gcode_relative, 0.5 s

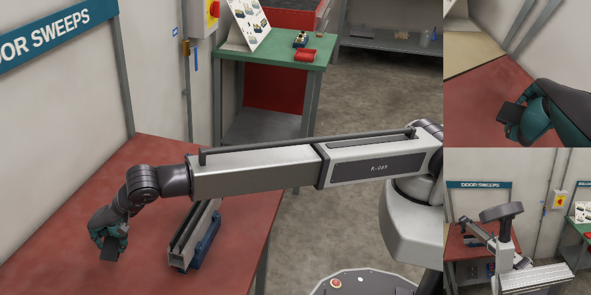R 790 439 75, -4 0 -100, 100 7 -4, 19, tips 15 19 122, 15 72 123, 7 33 70, -8 29 64, -17 31 57. Base. Camera 322 1009 834, 25 -79 -56, -95 -30 0

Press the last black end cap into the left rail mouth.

G91 G1 X-84.4 Y26.4 Z6.9 A-29.4 B-2.4 C-2.2 S3.4
